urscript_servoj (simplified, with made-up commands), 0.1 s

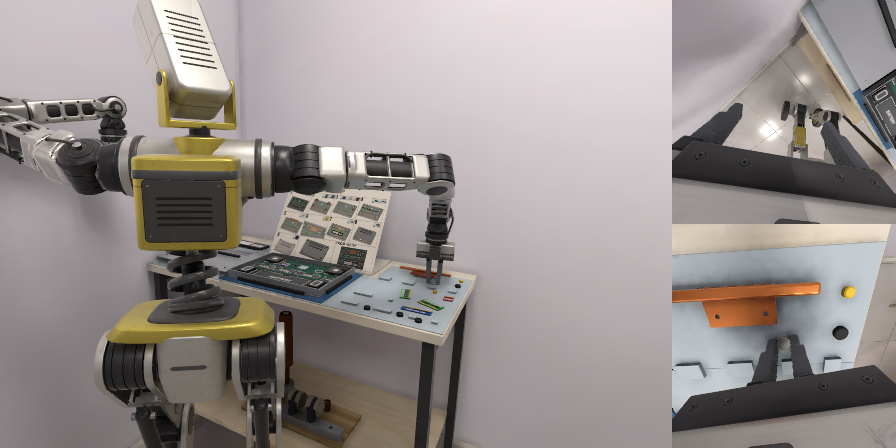R joints 59 91 -90 71 101 -61 4, 289 -637 14, 0 0 -100, -44 -90 0, 18. L joints 131 65 -112 113 -68 98 -133, 371 290 294, 0 0 -100, 0 -100 0, 110. Torso joints 366. Base. Camera -816 -156 427, 97 -15 -20, -15 -99 3
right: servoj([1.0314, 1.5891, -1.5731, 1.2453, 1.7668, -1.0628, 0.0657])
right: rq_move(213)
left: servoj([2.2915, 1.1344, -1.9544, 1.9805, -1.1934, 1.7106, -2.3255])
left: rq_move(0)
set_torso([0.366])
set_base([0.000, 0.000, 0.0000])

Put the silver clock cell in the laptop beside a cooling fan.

right: servoj([1.0523, 1.6217, -1.5395, 1.2832, 1.7423, -1.1127, 0.0822])
right: rq_move(232)
set_base([0.000, 0.000, 0.0001])
